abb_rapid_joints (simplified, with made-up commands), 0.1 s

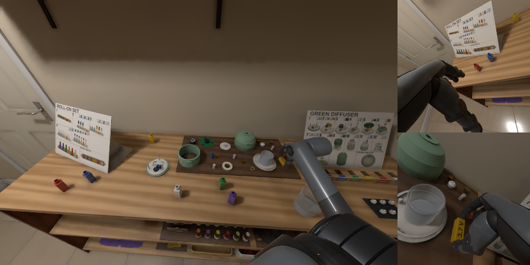R joints -21 37 33 106 33 -69 17, 367 -651 53, -1 0 -100, 79 -61 0, 28, tips 15 13 124, 26 73 125, 6 44 69, -13 40 61. L joints -6 57 37 135 67 -99 20, 427 428 291, -1 1 -100, -100 0 1, 96, tips 17 13 122, 29 -106 123, 6 -107 125, -18 -107 121. Torso joints 704. Base. Head -25 38. Camera 128 -37 611, 71 -33 -62, -43 -90 0
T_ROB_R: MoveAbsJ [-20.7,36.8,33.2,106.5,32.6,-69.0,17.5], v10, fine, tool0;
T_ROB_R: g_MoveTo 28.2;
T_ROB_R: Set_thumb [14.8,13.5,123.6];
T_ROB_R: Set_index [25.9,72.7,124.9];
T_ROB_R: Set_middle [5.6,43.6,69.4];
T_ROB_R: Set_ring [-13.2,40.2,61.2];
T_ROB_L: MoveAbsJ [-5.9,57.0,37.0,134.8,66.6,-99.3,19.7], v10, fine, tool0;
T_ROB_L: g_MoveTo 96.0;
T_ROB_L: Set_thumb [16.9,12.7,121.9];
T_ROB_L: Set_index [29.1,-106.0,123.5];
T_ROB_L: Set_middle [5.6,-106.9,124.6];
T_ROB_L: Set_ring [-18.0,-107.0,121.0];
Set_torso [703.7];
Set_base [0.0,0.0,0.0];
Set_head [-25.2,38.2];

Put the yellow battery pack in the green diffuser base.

T_ROB_R: MoveAbsJ [-20.6,39.3,35.1,111.7,36.1,-74.4,17.3], v300, fine, tool0;
T_ROB_R: g_MoveTo 13.1;
T_ROB_R: Set_thumb [20.3,41.6,117.4];
T_ROB_R: Set_index [23.9,46.2,116.8];
T_ROB_R: Set_middle [5.6,43.6,66.9];
T_ROB_R: Set_ring [-13.2,40.7,58.7];
T_ROB_L: MoveAbsJ [-5.9,57.0,37.0,134.7,66.6,-99.2,19.7], v10, fine, tool0;
Set_head [-25.1,38.2];
